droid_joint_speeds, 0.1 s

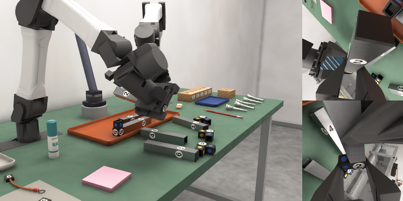R joints 15 13 111 26 47 35, 390 -74 903, 18 76 -63, 5 63 78, 46. L joints 55 6 109 21 104 74, 319 -76 924, 57 -41 -71, -21 76 -61, 24. Camera 868 -680 1103, -63 74 -22, 76 65 1

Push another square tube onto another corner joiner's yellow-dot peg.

[0.00, 0.00, 0.00, 0.00, 0.00, 0.00, 0.52, 0.00, 0.00, 0.00, 0.00, 0.00, 0.00, 0.45]
